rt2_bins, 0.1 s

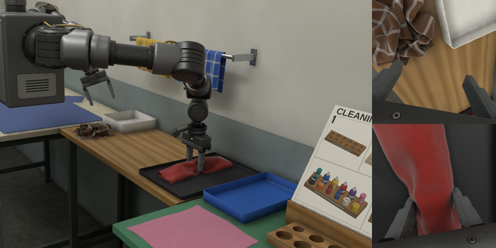R 550 -336 27, 1 0 -100, 0 100 0, 51. L 475 230 162, 25 -26 -93, 80 -48 35, 90. Base. Camera -409 -1453 598, 61 75 -27, 78 -62 5

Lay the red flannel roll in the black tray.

0 128 128 128 128 128 128 152 128 128 128 128 128 128 46 128 128 128
